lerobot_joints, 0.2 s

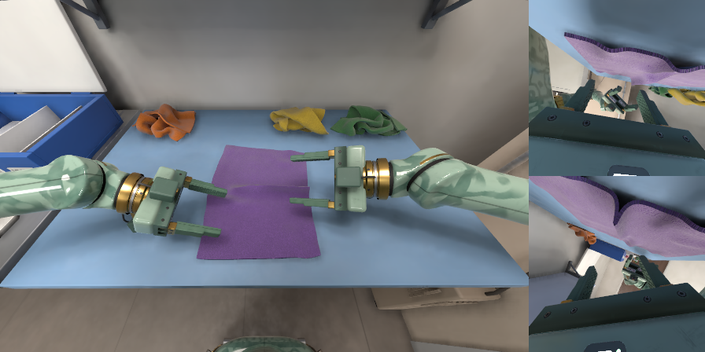R joints 85 65 -76 137 91 -25 142, 466 -67 886, 28 90 -35, -82 4 -57, 75. L joints 110 70 -107 136 140 -30 126, 409 92 859, 1 -90 -43, 100 0 1, 75. Torso joints 141. Base. Head 0 50. Camera 241 0 1166, 64 0 -77, 0 -100 0
{"right_j1.pos": 85.1, "right_j2.pos": 65.4, "right_j3.pos": -76.4, "right_j4.pos": 136.7, "right_j5.pos": 90.6, "right_j6.pos": -25.3, "right_j7.pos": 141.7, "right_grip.pos": 68, "left_j1.pos": 110.3, "left_j2.pos": 70.3, "left_j3.pos": -106.8, "left_j4.pos": 135.8, "left_j5.pos": 139.8, "left_j6.pos": -30.1, "left_j7.pos": 126.3, "left_grip.pos": 68, "t1.pos": 141.3, "forward.pos": 0.0, "left.pos": 0.0, "turn_left.pos": 0.0, "pan.pos": 0.0, "tilt.pos": 50.0}

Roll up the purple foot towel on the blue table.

{"right_j1.pos": 85.8, "right_j2.pos": 65.4, "right_j3.pos": -77.9, "right_j4.pos": 136.7, "right_j5.pos": 101.7, "right_j6.pos": -29.5, "right_j7.pos": 144.7, "right_grip.pos": 68, "left_j1.pos": 110.3, "left_j2.pos": 70.3, "left_j3.pos": -106.8, "left_j4.pos": 135.8, "left_j5.pos": 139.7, "left_j6.pos": -30.1, "left_j7.pos": 126.3, "left_grip.pos": 68, "t1.pos": 141.3, "forward.pos": -0.1, "left.pos": 0.0, "turn_left.pos": 0.0, "pan.pos": 0.0, "tilt.pos": 50.0}
